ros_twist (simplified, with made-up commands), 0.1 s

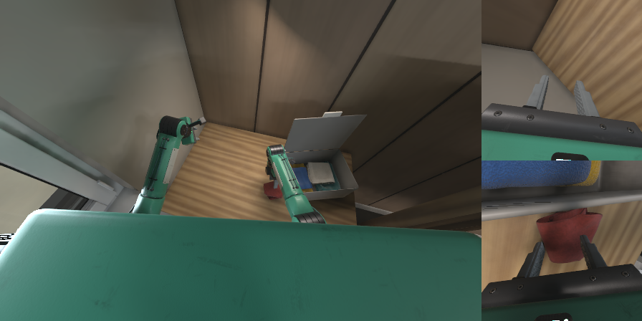R 513 -162 858, -34 -10 -93, -90 -24 35, 58. L 636 251 1106, 57 -8 -82, -81 -24 -54, 42. Base. Head 3 58. Camera 125 5 1702, 53 3 -85, 5 -100 0

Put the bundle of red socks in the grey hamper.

right_twist: {linear: {x: -0.003, y: 0.002, z: -0.054}, angular: {x: 0.00, y: 0.00, z: 0.00}}
right_gripper: {position: 0.058}
left_twist: {linear: {x: 0.000, y: 0.000, z: 0.000}, angular: {x: 0.00, y: 0.00, z: 0.00}}
left_gripper: {position: 0.042}
cmd_vel: {linear: {x: 0.000, y: 0.000}, angular: {z: 0.00}}
head: {pan: 0.00, tilt: 0.00}
